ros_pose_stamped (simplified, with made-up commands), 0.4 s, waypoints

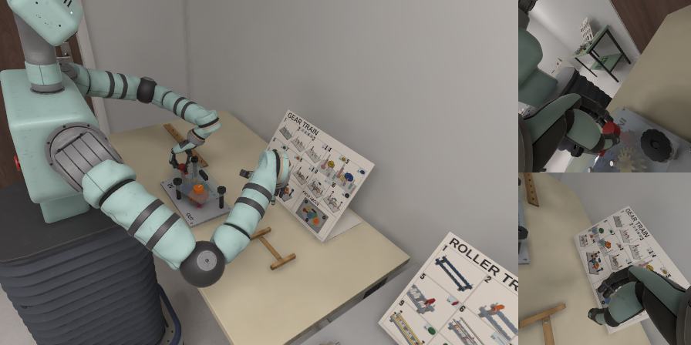R 501 -301 167, -1 0 -100, 87 50 -1, 28, tips 13 19 105, 20 59 105, 5 60 105. L 363 78 100, 0 3 -100, 96 -29 -1, 18, tips 13 -22 104, 20 -52 105, 5 -54 105. Base. Camera -8 -872 807, 49 64 -59, 82 -56 7
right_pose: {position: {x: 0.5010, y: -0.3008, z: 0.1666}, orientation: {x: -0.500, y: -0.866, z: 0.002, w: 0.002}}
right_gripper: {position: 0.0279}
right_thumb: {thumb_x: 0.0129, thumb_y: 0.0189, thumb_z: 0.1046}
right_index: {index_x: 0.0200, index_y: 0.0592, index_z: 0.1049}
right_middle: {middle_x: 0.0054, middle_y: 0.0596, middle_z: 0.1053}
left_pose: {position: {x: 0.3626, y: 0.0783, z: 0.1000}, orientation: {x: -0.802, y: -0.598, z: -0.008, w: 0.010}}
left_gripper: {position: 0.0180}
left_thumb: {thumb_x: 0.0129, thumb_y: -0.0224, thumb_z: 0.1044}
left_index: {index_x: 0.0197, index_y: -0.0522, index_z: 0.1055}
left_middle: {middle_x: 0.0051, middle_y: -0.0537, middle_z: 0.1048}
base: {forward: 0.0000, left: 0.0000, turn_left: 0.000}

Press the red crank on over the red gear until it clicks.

right_pose: {position: {x: 0.5012, y: -0.3008, z: 0.1669}, orientation: {x: -0.500, y: -0.866, z: 0.002, w: 0.002}}
right_gripper: {position: 0.0281}
right_thumb: {thumb_x: 0.0130, thumb_y: 0.0187, thumb_z: 0.1046}
right_index: {index_x: 0.0200, index_y: 0.0594, index_z: 0.1050}
right_middle: {middle_x: 0.0055, middle_y: 0.0593, middle_z: 0.1049}
left_pose: {position: {x: 0.3633, y: 0.0783, z: 0.1037}, orientation: {x: -0.802, y: -0.598, z: -0.008, w: 0.010}}
left_gripper: {position: 0.0031}
left_thumb: {thumb_x: 0.0158, thumb_y: -0.0456, thumb_z: 0.0960}
left_index: {index_x: 0.0176, index_y: -0.0399, index_z: 0.1013}
left_middle: {middle_x: 0.0047, middle_y: -0.0427, middle_z: 0.1006}
